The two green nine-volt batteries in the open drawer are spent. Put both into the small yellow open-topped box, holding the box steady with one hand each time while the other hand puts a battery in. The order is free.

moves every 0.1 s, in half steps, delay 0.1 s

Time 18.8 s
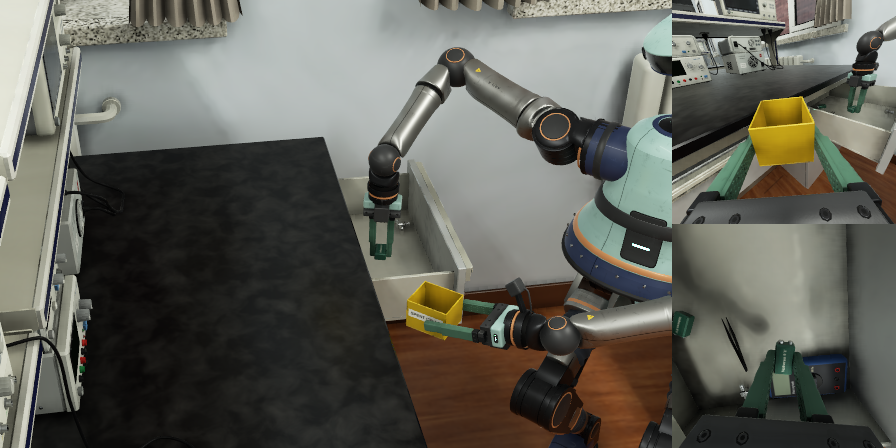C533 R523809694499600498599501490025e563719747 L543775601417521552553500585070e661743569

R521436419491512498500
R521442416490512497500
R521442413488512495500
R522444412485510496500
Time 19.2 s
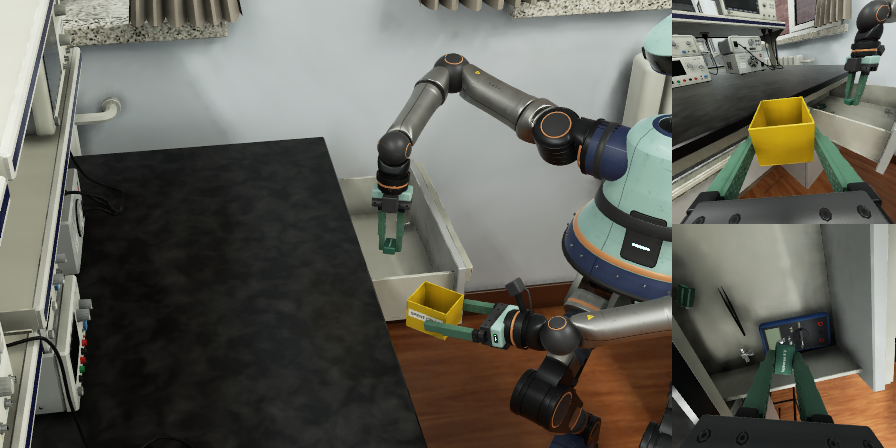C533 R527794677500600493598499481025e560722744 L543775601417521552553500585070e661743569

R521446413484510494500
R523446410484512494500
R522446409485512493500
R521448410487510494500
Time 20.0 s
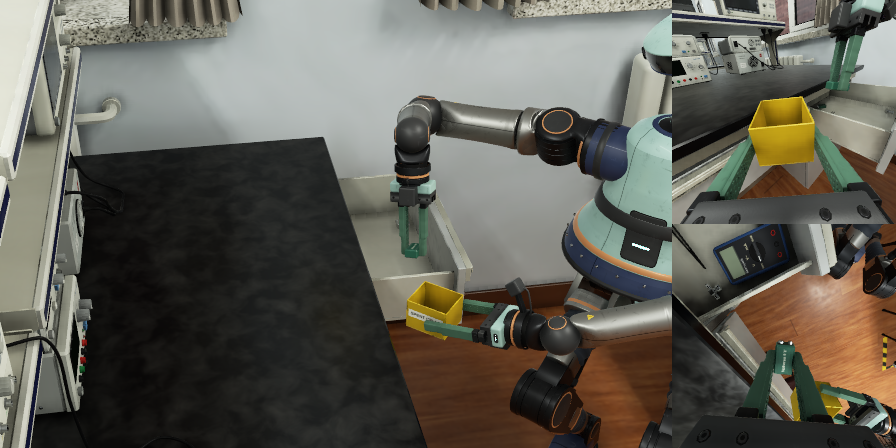C533 R536771637504596473593486466025e543738720 L543775601417521552553500585070e661743569

R515464408508514506500e477504379
R515474408512514507500e487480379
R514482412512512510500e496460392
R510488422509510508500e506454416 Le500500500
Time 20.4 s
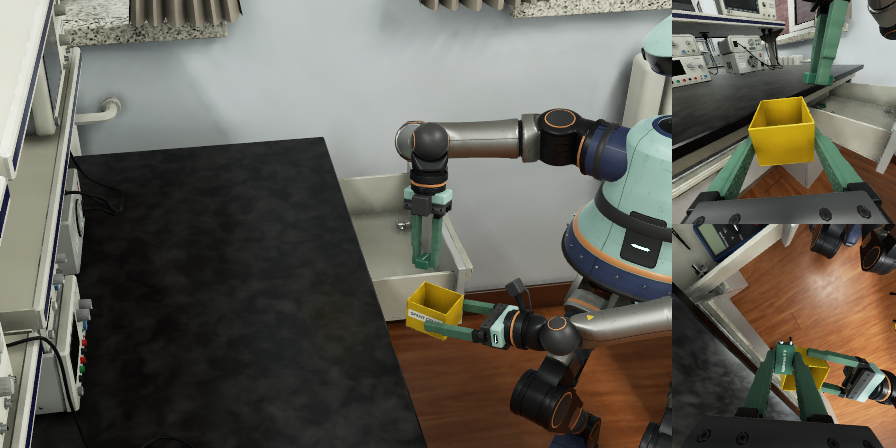C533 R540763617498598479589492456025e538737693 L543776601417521552553500585070e661743569

R507496430508510506500e511464425
R505502441503508505500 Le500496500
R506504453500506503500
R503502474
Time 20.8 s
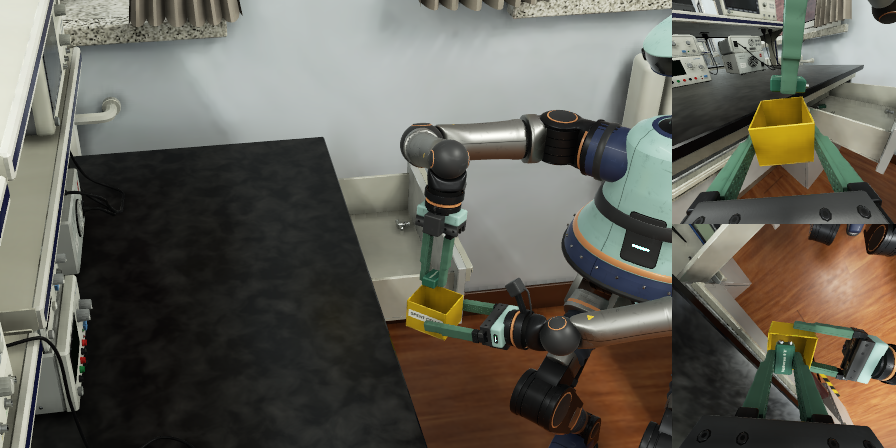C533 R542762601492599486586500449025e540730676 L543775601417521552553500585070e661743569

R502502491
hold
hold
R500518500
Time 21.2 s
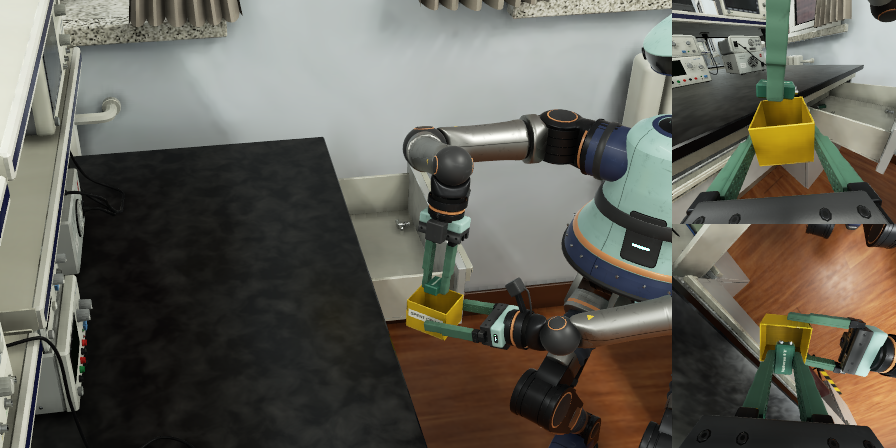C533 R543762598491599486585500448025e541730673 L543775601417521552553500585070e661742569

R500538500
R500552500
R500552500
R500550500
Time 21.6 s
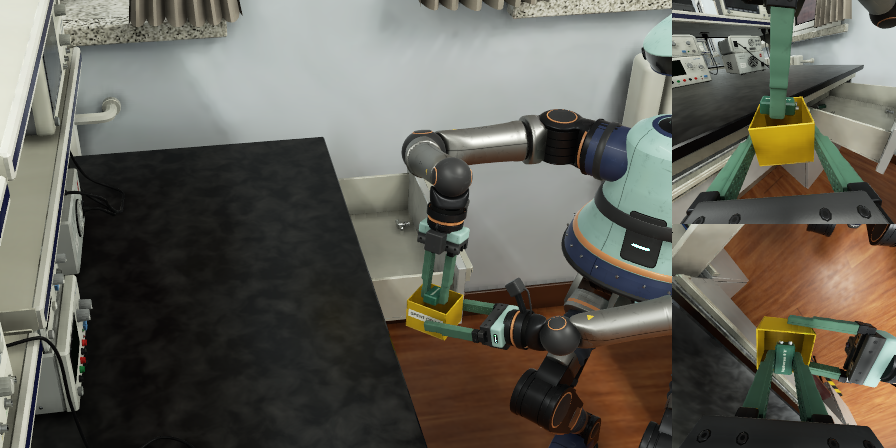C533 R543769598491599486585500448025e540733675 L543775601417521552553500585070e661742569

R500544500
R502536501
R502524501
R500512500
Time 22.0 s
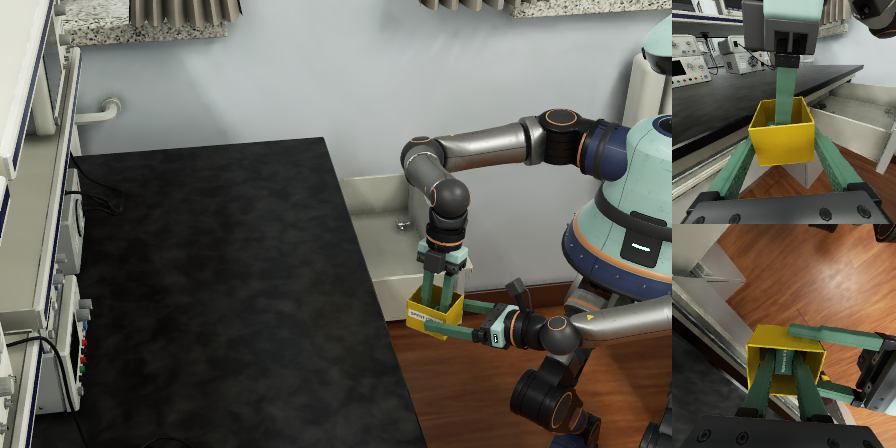C533 R543779598491599486585500448025e540737676 L543775601417521552553500585070e661742569

hold
hold
R500502500500500500510
R500500500499500502506
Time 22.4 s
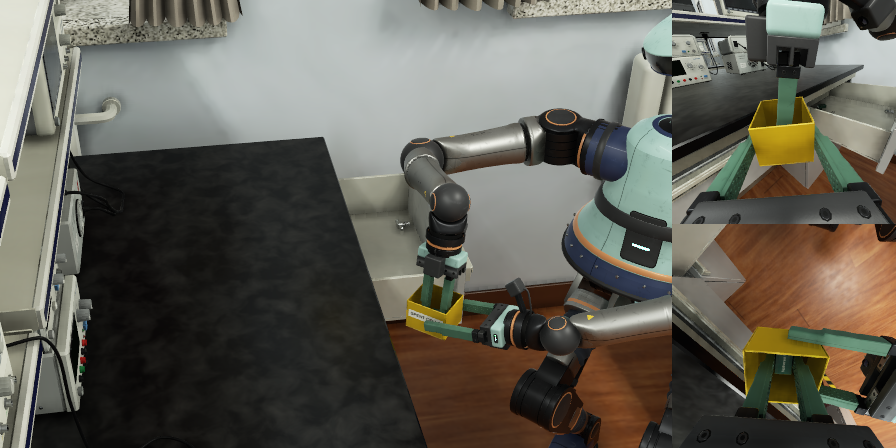C533 R543781598491599485585500448025e540738676 L543775601417521552553500585070e661742569

R500500500
R500500500500500500500
R500488500
R500468500
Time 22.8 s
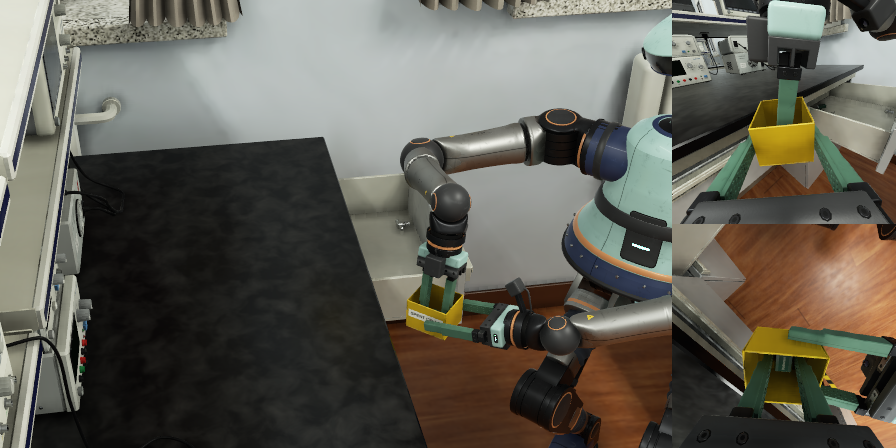C533 R543781598491598485585500448031e540738677 L543775601417521552553500585070e661742569

R500444500
R500424500
R498416514494502498500
R498422540484506497500e490472549
